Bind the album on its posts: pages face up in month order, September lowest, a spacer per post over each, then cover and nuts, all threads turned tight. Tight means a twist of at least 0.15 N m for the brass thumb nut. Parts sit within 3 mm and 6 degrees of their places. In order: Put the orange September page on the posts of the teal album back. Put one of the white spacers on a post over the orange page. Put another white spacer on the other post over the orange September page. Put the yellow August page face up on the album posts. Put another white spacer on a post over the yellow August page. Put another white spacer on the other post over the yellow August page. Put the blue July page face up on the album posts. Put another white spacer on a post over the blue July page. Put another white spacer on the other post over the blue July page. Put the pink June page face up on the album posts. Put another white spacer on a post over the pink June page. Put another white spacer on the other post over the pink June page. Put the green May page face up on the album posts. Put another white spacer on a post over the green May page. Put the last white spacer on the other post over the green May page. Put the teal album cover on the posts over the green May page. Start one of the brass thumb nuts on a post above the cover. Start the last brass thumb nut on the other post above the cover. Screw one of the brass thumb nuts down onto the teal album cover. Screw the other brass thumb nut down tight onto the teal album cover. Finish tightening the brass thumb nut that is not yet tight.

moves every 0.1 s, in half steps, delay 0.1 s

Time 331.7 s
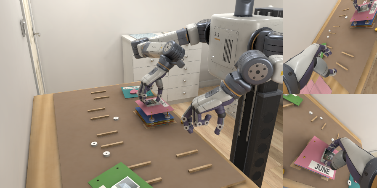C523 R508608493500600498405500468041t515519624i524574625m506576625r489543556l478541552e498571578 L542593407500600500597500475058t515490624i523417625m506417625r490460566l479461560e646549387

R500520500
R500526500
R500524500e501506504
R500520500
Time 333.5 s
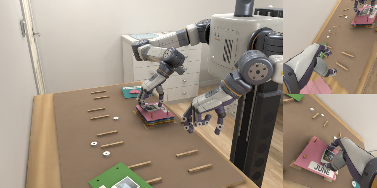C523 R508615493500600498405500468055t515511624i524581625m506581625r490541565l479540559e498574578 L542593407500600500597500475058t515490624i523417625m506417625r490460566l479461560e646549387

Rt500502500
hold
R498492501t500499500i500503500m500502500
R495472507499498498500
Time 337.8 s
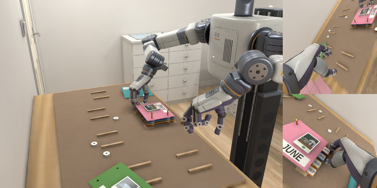C523 R496623514506598484414497449021t515527624i524564626m507561626r490540566l479539560e512575619 L542593407500600500597500475058t515490624i523417625m506417625r490460566l479461560e646549387

Rt501510498i499495499m500497498r500500498l500501498
Rt501514497i499494498m499497497r500500497l500500497
Ri499494498m499496498r500500497
Rt501510498r500500497l501500497
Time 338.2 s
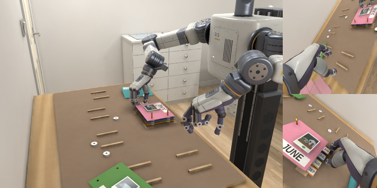C523 R496624514506598484414497449017t515529624i524563625m506560625r490540564l479539558e512575619 L542593407500600500597500475058t515490624i523417625m506417625r490460566l479461560e646549387

Rt501508499i499495499m500498500r500500497
Rt501507498i499494499r500500497l501501498
Rr500500497l500500498
R498500504m500498499l500500498
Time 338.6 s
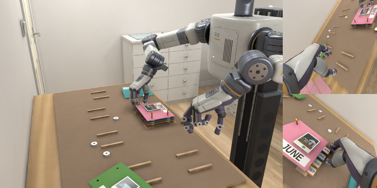C523 R496624514506598484414497449017t515529624i524563626m506560625r490540561l479540555e512575619 L542593407500600500597500475058t515490624i523417625m506417625r490460566l479461560e646549387

R491496515r500501497l500500498
R482494525t500508498l500501498
R471494531e512476528
R462496526
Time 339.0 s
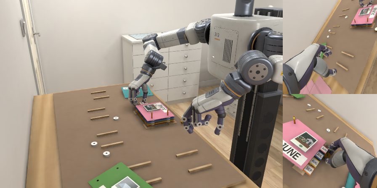C523 R493623518506598484414497449017t515529624i524563626m506560625r490541558l479540552e514572623 L542593407500600500597500475058t515490624i523417625m506417625r490460566l479461560e646549387

R453498515r499501499l500501499
R456502502
R468504498
R483506498t501505499i500496499m500499500
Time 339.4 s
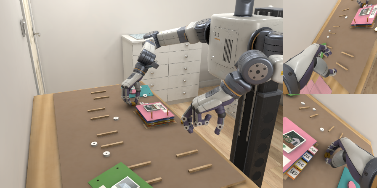C523 R484623520506598484414497448017t514529624i524563626m506560625r490542557l478541551e514570623 L542593407500600500597500475058t515490624i523417625m506417625r490460566l479461560e646549387

Rt500501500i500499500m500499500
Rt500498500i500502500m500502500
Rt500496500i499504500m500504500
Rt500493500i500510500m500510500r500499502l500499501
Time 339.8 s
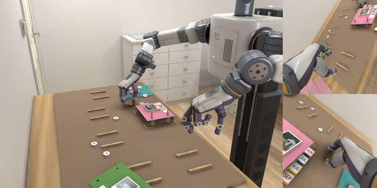C523 R483623520506598484414497449022t514527624i524565626m506562625r490542557l478541551e514570623 L542593407500600500597500475058t515490624i523417625m506417625r490460566l479461560e646549387

Rt501493500i500508500m500509500r501498503l501498503
Rt501497500i500504499r500499506l501498505
Rr500500504
R499500498t500501500r500500503
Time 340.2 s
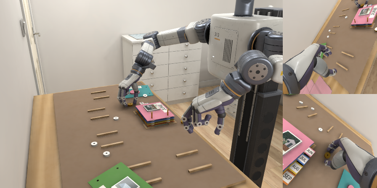C523 R483623520506598484414497449035t515521624i524572625m506571625r490540562l479539556e514570623 L542593407500600500597500475058t515490624i523417625m506417625r490460566l479461560e646549387

Rr500500502l500500502
Rr500500502
Rr500500502l500500502
Rr500500502
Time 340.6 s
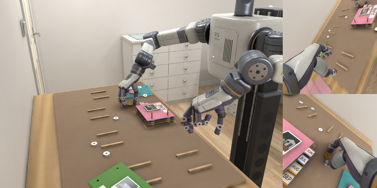C523 R483624520506598484414497449034t515522624i524572625m506571625r490540565l478539558e514571623 L542593407500600500597500475058t515490624i523417625m506417625r490460566l479461560e646549387

R500492500t500498500i500502500m500503500r500500502l500500502
R500474500
R500454500t500498500
R501436502
R501434502
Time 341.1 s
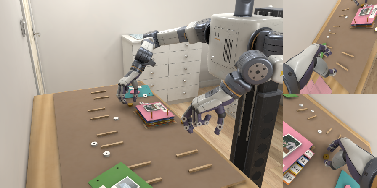C523 R483615520506598484414497448039t515520624i524574625m506574625r490540566l478539560e513567624 L542593407500600500597500475058t515490624i523417625m506417625r490460566l479461560e646549387

R500448500
R500466500500500500500
R500484500e497486500
R500496500
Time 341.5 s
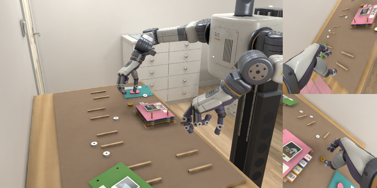C523 R483607520506598484414496449039t515520624i524574625m506574625r490540566l478539560e513564624 L542593407500600500597500475058t515490624i523417625m506417625r490460566l479461560e646549387

hold
hold
Rt500499500i500501500
Rt500494501i499508502m500493497
Rt500483502i496519502m499478483
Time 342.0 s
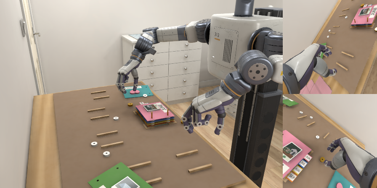C523 R483607520506598484414497449041t515519625i523576626m506573625r490540566l478539560e512563624 L542593407500600500597500475058t515490624i523417625m506417625r490460566l479461560e646549387

Rt500474500i494523500m500470462
Rt500475498i494523497m500480461
Ri495514497m501493470
hold
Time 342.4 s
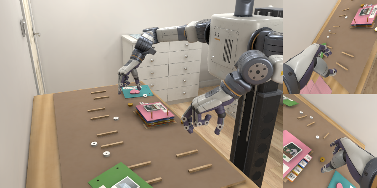C523 R483607520506598484414497449069t515490624i517604624m506544581r490540566l478539560e512563624 L542593407500600500597500475058t515490624i523417625m506417625r490460566l479461560e646549387

Rm500499493
Rm500499497
R497502493t500513501i499491501
R489506470504502502500t501516500i500488501
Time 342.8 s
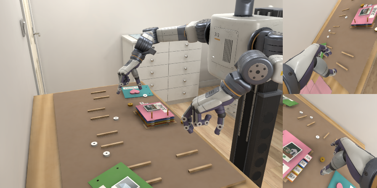C523 R483607519506598483414496449066t515491624i515601625m506543575r490540566l478539560e512564623 L542593407500600500597500475058t515490624i523417625m506417625r490460566l479461560e646549387

R478512446508502504500t500514498i500489500
R469516423511500504500t500510492i500494498
R465518408514500504500t500511485i500492488
R463518402514502504500t501510485i501488482
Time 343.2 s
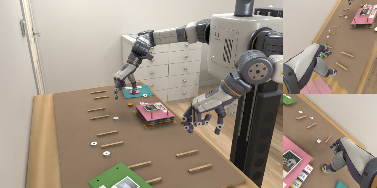C523 R476610502503600492414499449036t516513613i515584619m506543574r490540566l478539560e503567606 L542593407500600500597500475058t515490624i523417625m506417625r490460566l479461560e646549387

R463520406512502506500t501511490i501490485e464502385
R468526421511502507500i502490493
R474528439508502504500t500506498i499501502
R486530463504500502500t500501500i500497500
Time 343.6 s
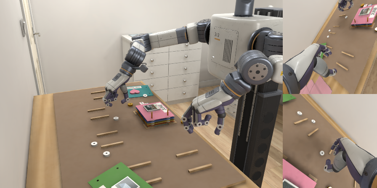C523 R469616487501600500413501450023t516522606i516576610m506543574r490540566l478539560e497568585 L542593407500600500597500475058t515490624i523417625m506417625r490460566l479461560e646549387

R494526487501500502500t500499500i500497498
Rt500501499i501493496m500500498r500500498l501500498
Rt500499500i500497499m501500500r499500500l501500500
R500500500t501500500i500498500r499500500
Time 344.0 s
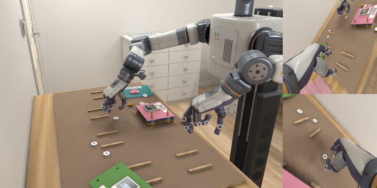C523 R469618487500600500413500450020t516521606i517570607m506543574r490540565l479539559e498570583 L542593407500600500597500475058t515490624i523417625m506417625r490460566l479461560e646549387

Rt501501501i500501501m500500501r500500501l500500501
hold
Rt500501500
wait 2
R501518502
R502538503
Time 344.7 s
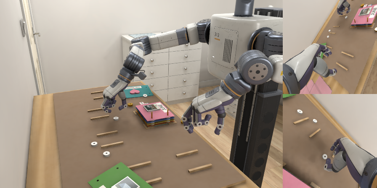C523 R469620486500600500413500450019t517523606i517571608m506543574r490540566l479539560e498570583 L542593407500600500597500475058t515490624i523417625m506417625r490460566l479461560e646549387

R501546504
R498540501
R500530500
R502520499
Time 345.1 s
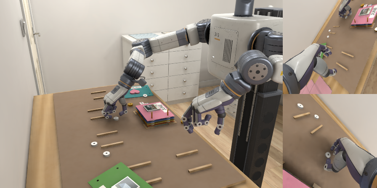C523 R469628487500600500413500450019t517523606i517571608m506543574r490540566l479539560e499575583 L542593407500600500597500475058t515490624i523417625m506417625r490460566l479461560e646549387

hold
hold
Rt500505500i500496501
hold
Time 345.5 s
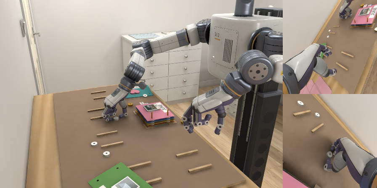C523 R469629487500600499413500450019t517523606i517571607m506543574r490540566l479539560e499575583 L542593407500600500597500475058t515490624i523417625m506417625r490460566l479461560e646549387

Ri500495500
R503506500i500495500
Rt500501500i500495500
Rt500502500i500495500
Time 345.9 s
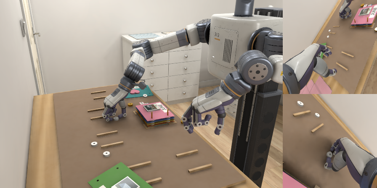C523 R469629487500600499413499450012t517528606i517567607m506543574r490540566l479539560e499575583 L542593407500600500597500475058t515490624i523417625m506417625r490460566l479461560e646549387

Rt500497500i501495500
Ri501495500
hold
Ri500496500
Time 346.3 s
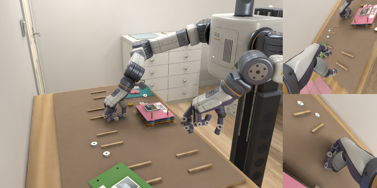C523 R469629487500600499413499450012t517526606i518562607m506543574r490540566l479539560e499575583 L542593407500600500597500475058t515490624i523417625m506417625r490460566l479461560e646549387

Ri500496500
Ri500496500
Rt500501500i500499500
Rt500504499i500497499m500500498r500500498l500500499
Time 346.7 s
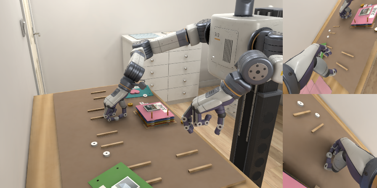C523 R469629487500600499413499450011t517525606i518560607m506543574r490540566l479539560e499575583 L542593407500600500597500475058t515490624i523417625m506417625r490460566l479461560e646549387

Rt501506498i501495498m500500497r500500497l501500497
Rm500500497
Rt501504499i501494498m500500497r500500497l501501497
Rt500504499m500500497r500500497l501501497
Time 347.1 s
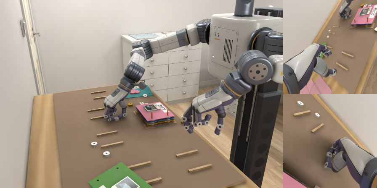C523 R469629487500600499413499450008t518529606i518560607m506543571r490540563l479539557e499575583 L542593407500600500597500475058t515490624i523417625m506417625r490460566l479461560e646549387

Rm500500497
R501504502t499501499i501495499m500500497r500500497l500500498
R501492502i501495498m500500497l500500498
R503478500m500500497r500501498l500501498e494482499
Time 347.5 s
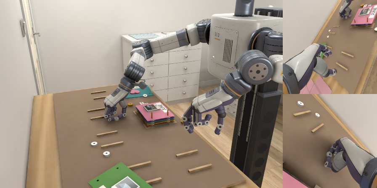C523 R469628487500600500413500450007t518530607i518561608m506543567r490540560l479540554e499575583 L542593407500600500597500475058t515490624i523417625m506417625r490460566l479461560e646549387

R516460498501498502500m500501498
R535452495
R565452492500496500500r499502499
R590458487
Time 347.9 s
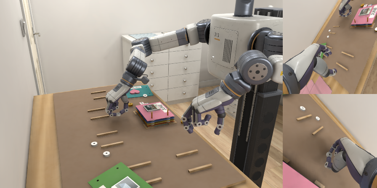C523 R474620486499600500414499449008t517529607i518560608m506544565r490541558l479541552e498571583 L542593407500600500597500475058t515490624i523417625m506417625r490460566l479461560e646549387

R601464486500496500500e495488481
R606468485502494499500
R607470486502494499500
R608472485
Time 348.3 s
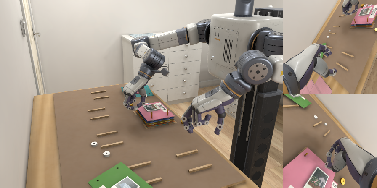C523 R496613483499600500416500446008t517529607i518560608m506544565r490542558l479541552e497569577 L542593407500600500597500475058t515490624i523417625m506417625r490460566l479461560e646549387

R604474486499496498500
R597480487499494498500e502496448
R578492489502496499500
R559502491
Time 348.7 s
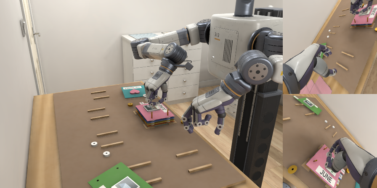C523 R519608480499600499418499443008t517529607i518560608m506544565r490542558l479541552e497569567 L542593407500600500597500475058t515490624i523417625m506417625r490460566l479461560e646549387

R532518495502498499500
R512524498
R500518500
hold
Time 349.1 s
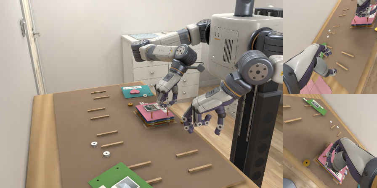C523 R523612480500600500418500443008t517529607i518560608m506544565r490542558l479541552e498572564 L542593407500600500597500475058t515490624i523417625m506417625r490460566l479461560e646549387

hold
hold
hold
hold
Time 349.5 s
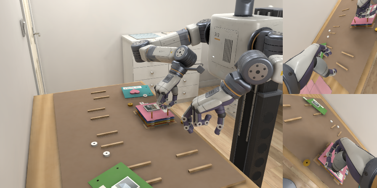C523 R523612480500600500418500443008t517529607i518560608m506544565r490542558l479541552e498572564 L542593407500600500597500475058t515490624i523417625m506417625r490460566l479461560e646549387

R501504502
R501508502
R501512502
R500512500
R500512500
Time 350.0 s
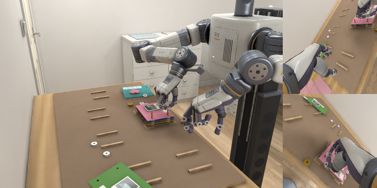C523 R523614480500600500418500443008t517529607i518560608m506544565r490542558l479541552e499573565 L542593407500600500597500475058t515490624i523417625m506417625r490460566l479461560e646549387

R500514500
R498522501
R500528500
R500526500
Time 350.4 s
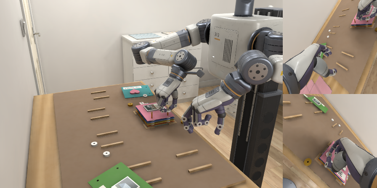C523 R523618480500600500418500443008t517529607i518560608m506544565r490542558l479541552e499576565 L542593407500600500597500475058t515490624i523417625m506417625r490460566l479461560e646549387

R500518500
hold
R500504500
hold
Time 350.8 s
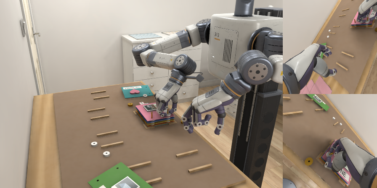C523 R523620480500600500418500443008t517529607i518560608m506544565r490542558l479541552e500577566 L542593407500600500597500475058t515490624i523417625m506417625r490460566l479461560e646549387

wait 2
Rt499501499i500497499
Rt500500499i500499500
Rt500498500i500502500
Rt500496501i500504500
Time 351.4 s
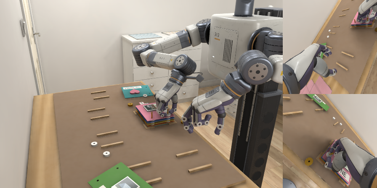C523 R523621480500600500418500443009t517529606i518560608m506544565r490542558l479541552e500577566 L542593407500600500597500475058t515490624i523417625m506417625r490460566l479461560e646549387

Rt499494500i499508499m500500501r500499501l500500501
Ri499509500m500499505r500500502l500498503
Ri499506500m500499507r501497504l501497503
Rt501502500i500501500m500500506r501497504l501499504
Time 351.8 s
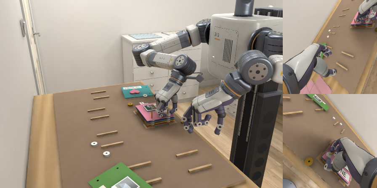C523 R523621480500600500418500443019t516522606i517569607m506543569r490541560l479539555e500577566 L542593407500600500597500475058t515490624i523417625m506417625r490460566l479461560e646549387

Rm500500504r500498504l500500503
Rm500500503l500500503
Rt500501500
Rr500501501
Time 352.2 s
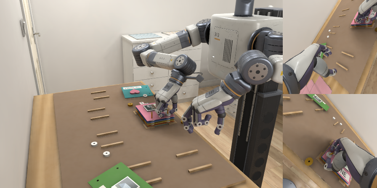C523 R523621480500600500418500443016t517525607i517569607m506543574r490539564l479538559e500577566 L542593407500600500597500475058t515490624i523417625m506417625r490460566l479461560e646549387

Rr500501501l500501501
Rr500501501 Li500499501
Rr500501501 Lt500504501i499494501m499509498
Rr500500501 Lt500512501i496487501m499528483
Lt500518500i494482499m499536464
Lt501517498i494485497m500528459
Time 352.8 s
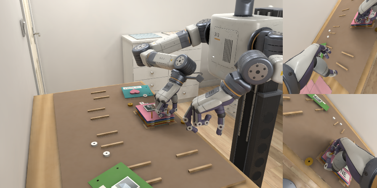C523 R523621480500600500418500443016t517525607i517569607m506543574r490540566l478539559e500577566 L542593407500600500597500475065t515505625i519400626m505450598r490460566l479461560e646549387

Li495492498m501512471
Lt500505499
Li499498500m501501494
Lm500500496
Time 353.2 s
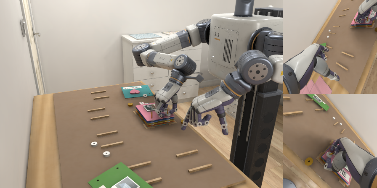C523 R523621480500600500418500443016t517525607i517569607m506543574r490540566l478539559e500577566 L542593407500600500597500475072t515513623i515394624m506457578r490460566l479461560e646549387

hold
R498490501t500498500i500502500 L491502502t500489502i500508502
R498468504e493478501 L472508507t500486501i500512501
R494446512e488466507 L448514511500498500500t500486501i500511500
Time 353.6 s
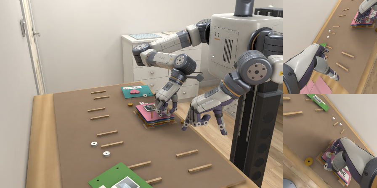C523 R523616480500600500418500443018t517524607i517571607m506543574r490540566l478539559e499576566 L538594408500600500597500476056t515503624i515407627m506457575r490460566l479461560e643549386

R485430530500498500500e485460530 L424522517i500506498
R477432552500494500500e486460560 L409526521500498500500i500509488e407500482
R466448576500492500500e492464596 L403526523500498500500t500500497i500512482
R460468591500490500500e502472624 L402524522498496501500t501495493i501510484
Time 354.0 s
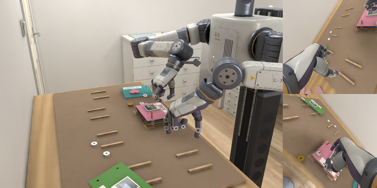C523 R518605490500600500420500440019t517523607i517571607m506543574r490540566l478539559e497567577 L522599411501600501597500477043t515496624i515419615m506457575r490460566l479461560e624549383

R455480597500488500500 L403528523t501490486i501509493
R455486597500490500500 L402526522498496501500t501490484i501504499
R457488596500490500500 L402526522t500490488i501505500
R458486598500490500500 L402528522t500493496i500501500
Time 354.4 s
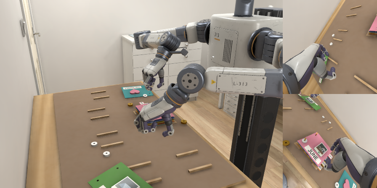C523 R509601511499600500425499434019t517523607i517571607m506543574r490540566l478539559e503563607 L501604416501600500598499479027t516484608i517427608m506457575r490460566l479461560e602551384

R457488596502490499500 L405526522501496502500t499500501i500504499m500500499r500500499
R456488599502490499500e580468623 L402526522t500501500i500501500r499500500e407510528
R455488600500490500500e588464614 L402528522498496501500t500500498i500502499e410508538
R455486597500490500500 L411528520t501494497i501504499m500500498r500500499l500500499
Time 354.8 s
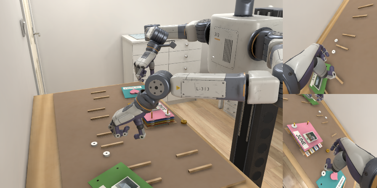C523 R499598534500600500431500428019t517523607i517571607m506543574r490540566l478539559e519557632 L479611421501600500598499482023t516481607i517430607m506457574r490460566l479461560e583554391

R455486597500490500500 L423532518498498501500t500498499i500501500m500500501r501500500l501500500
R455486597500488500500 L440534512t500497500i500502500m500500499r500500499l500500499
R457488596500488500500 L468532505i499497501m500500501r500500501l500500501
R458488595500490500500 L487524500
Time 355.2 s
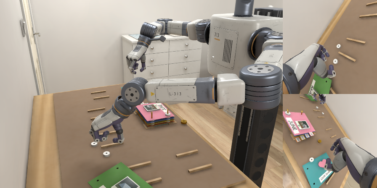C523 R489595555500600500437500422019t517523607i517571607m506543574r490540566l478539559e538552647 L468618424500600500598500482019t516477606i517430607m506457574r490460566l478461559e571558398

R460488591500490500500 L497514500
R464490580500492500500
R472492561500494500500
R483494539
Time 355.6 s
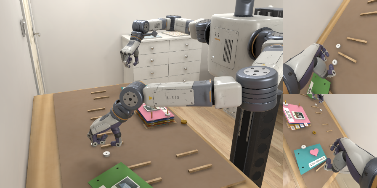C523 R483593570500600499441499419019t517523607i517571607m506543574r490540566l478539559e548549653 L468619424500600500598500482019t516477606i517429608m506457574r490460566l478461560e570559398

hold
R498500504501498502500
hold
hold
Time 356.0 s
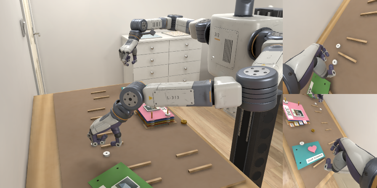C523 R482593571499600500442499419019t517523607i517571607m506543574r490540566l478539559e549548653 L468619424500600500598500482019t516477606i517429608m506457574r490460566l478461560e570559398

R500500500
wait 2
L499520498500498500500
L498538497
L499546498
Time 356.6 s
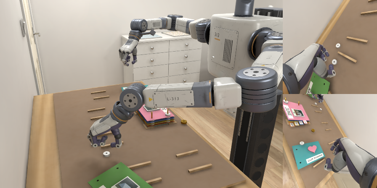C523 R482593571499600500442499419019t517523607i517571607m506543574r490540566l478539559e549548653 L468622424500600500599500483019t516477606i517429608m506457574r490460566l478461560e570561399

L499538498
L500528500
L500520500e497500502
L500510500e498498501
